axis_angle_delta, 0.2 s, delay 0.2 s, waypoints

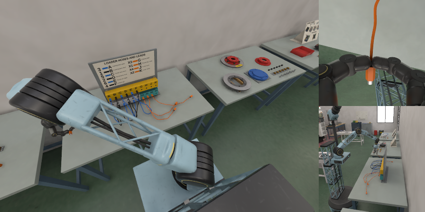R 581 554 192, -18 -16 -97, 34 -94 9, 0, tips 0 -14 158, 30 116 164, 0 9 160, -30 115 165. Base. Camera 9 173 914, 57 -26 -78, -41 -91 0

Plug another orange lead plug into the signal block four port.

position: 0.7 -0.2 12.7; rotation: -0.28 0.09 0.96 17.2; gripper: 0.0; thumb: 0.0 0.6 -0.4; index: 0.0 -0.1 0.1; middle: 0.0 -1.0 -0.6; ring: 0.0 -0.1 0.1
base: 0.0 0.0 0.0
